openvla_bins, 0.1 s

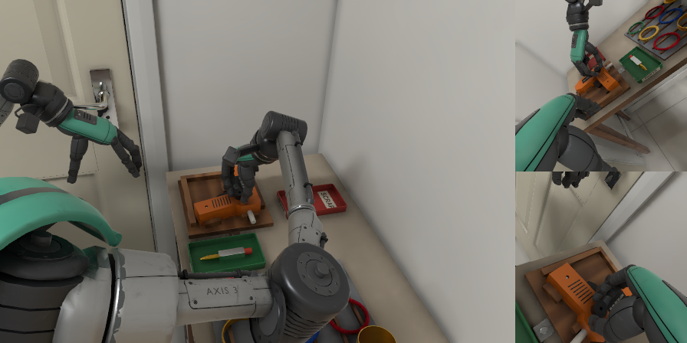R -38 46 965, -3 82 57, -65 -45 62, 19, tips 16 30 124, 24 63 125, 6 65 125, -9 40 58, -21 40 53. L -294 5 887, -3 81 58, -97 12 -22, 96, tips 15 12 123, 21 -106 124, 4 -106 125, -13 -107 122, -28 -104 102. Base. Camera 659, 3 -81 -58

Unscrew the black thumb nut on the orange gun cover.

128 127 128 130 103 112 12 128 129 127 128 127 127 128 127 127 128 128 128 128 128 128 128 128 128 128 128 128 255 128 128 128 128 128 128 128 128 128 128 128 128 128 128 128 128 128 128
